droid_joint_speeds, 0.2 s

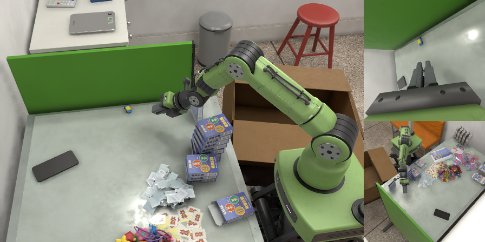R joints 39 58 -10 97 -13 -23 -123, 469 -399 853, 60 -45 -66, -76 -6 -65, 9. Torso joints 196. Camera 545 588 1836, -12 -68 -73, -99 16 1

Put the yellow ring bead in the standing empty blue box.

[0.60, -0.38, 0.15, 0.41, -0.57, 0.21, 0.64, 0.93, 0.000]
